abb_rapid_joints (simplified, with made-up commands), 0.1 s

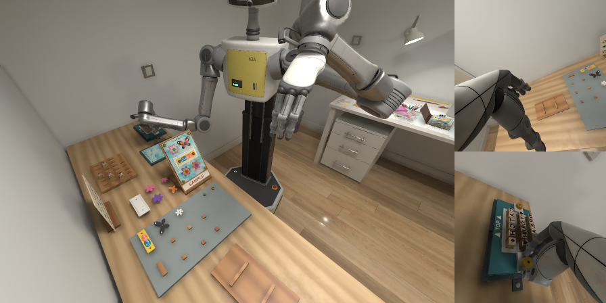R joints 20 -1 40 100 -54 -114 82, 373 -543 51, 0 0 -100, -73 -69 0, 21, tips 15 32 134, 26 69 136, 6 70 136, -11 46 60. L joints 55 71 -15 122 73 -103 50, 594 357 473, 0 0 -100, -100 0 0, 104, tips 9 10 133, 25 -112 135, 7 -113 135, -11 -113 131. Torso joints 794. Base. Camera 1015 461 712, -65 -43 -63, -53 85 -4
T_ROB_R: MoveAbsJ [20.4,-1.4,40.4,100.0,-54.4,-113.9,81.5], v10, fine, tool0;
T_ROB_R: g_MoveTo 21.4;
T_ROB_R: Set_thumb [15.5,31.6,133.7];
T_ROB_R: Set_index [26.0,69.0,135.7];
T_ROB_R: Set_middle [6.4,69.5,135.8];
T_ROB_R: Set_ring [-11.0,45.9,60.4];
T_ROB_L: MoveAbsJ [55.1,71.3,-14.7,121.6,73.4,-102.9,50.2], v10, fine, tool0;
T_ROB_L: g_MoveTo 103.7;
T_ROB_L: Set_thumb [8.8,9.9,133.1];
T_ROB_L: Set_index [24.9,-112.5,134.8];
T_ROB_L: Set_middle [6.5,-112.6,135.3];
T_ROB_L: Set_ring [-11.3,-113.2,131.3];
Set_torso [794.3];
Set_base [0.0,0.0,0.0];

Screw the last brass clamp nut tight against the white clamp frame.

T_ROB_R: MoveAbsJ [11.7,-1.5,32.7,109.6,-45.7,-105.9,64.3], v400, fine, tool0;
T_ROB_R: g_MoveTo 29.3;
T_ROB_R: Set_thumb [14.5,26.6,133.7];
T_ROB_R: Set_index [26.0,74.0,134.7];
T_ROB_R: Set_middle [6.4,75.5,134.8];
T_ROB_R: Set_ring [-11.0,44.8,62.4];
T_ROB_L: MoveAbsJ [55.1,71.2,-14.7,121.5,73.3,-102.9,50.2], v20, fine, tool0;
